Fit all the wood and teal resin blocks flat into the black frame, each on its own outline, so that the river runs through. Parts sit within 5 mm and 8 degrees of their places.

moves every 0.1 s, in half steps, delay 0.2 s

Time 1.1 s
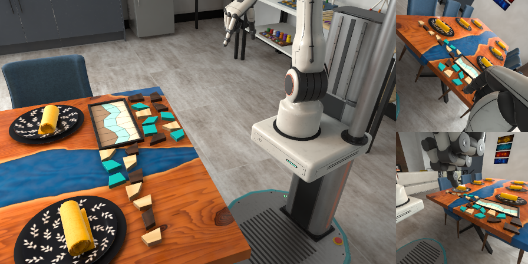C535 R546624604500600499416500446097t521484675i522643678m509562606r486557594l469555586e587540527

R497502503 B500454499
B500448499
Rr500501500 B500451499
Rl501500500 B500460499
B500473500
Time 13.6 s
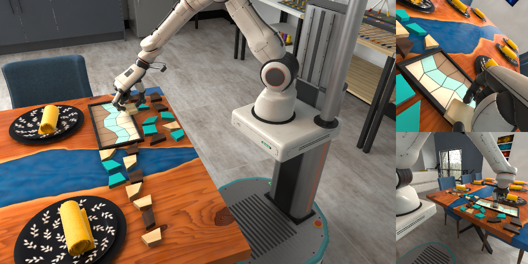C535 R426688561497600501428498431026t524535655i523601657m509564589r486561580l469559572e519561551

R484504488501422496500
R484504488501424496500
R484502488501424496500
R486504489501428496500
R488506489500436498500
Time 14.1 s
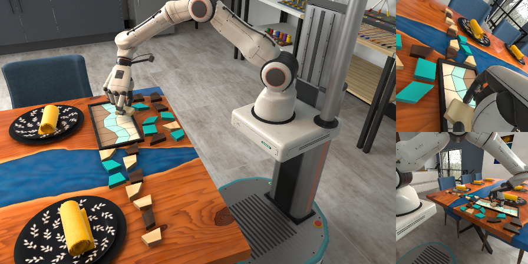C535 R422689558499600501495501400026t524535655i523601657m509564589r486561580l469559572e503582553

R492510492500452498500
R494512492500468498500
R497512495500482498500
R501506496500492500500
hold
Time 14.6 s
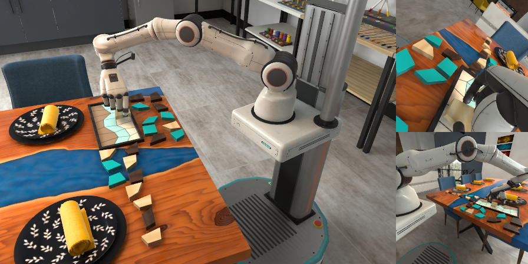C535 R419691557500600501541501409026t524535655i523601657m509564589r486561580l469559572e494600551

hold
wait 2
R504498501
R503500503
R504504501
R504508499
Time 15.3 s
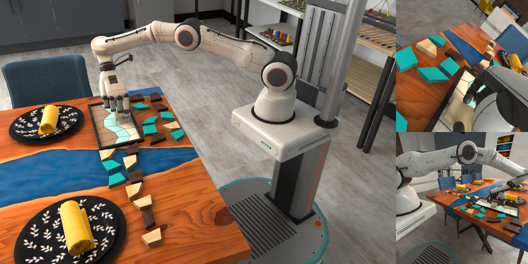C535 R419692557500600501542501409026t524535655i523601657m509564589r486561580l469559572e494600551

R502506498500498500500
R502504500
R502506500500500500500
R502508498
R502508498
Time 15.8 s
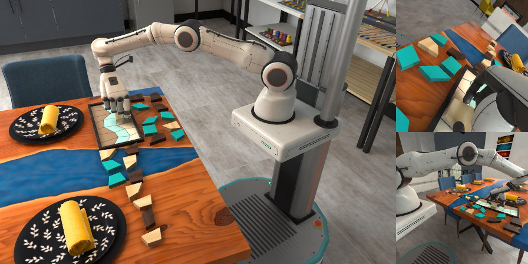C535 R419694557500600501543501410026t524535655i523601657m509564589r486561580l469559572e494601551

R504506501
R504506501
hold
R502500498
hold
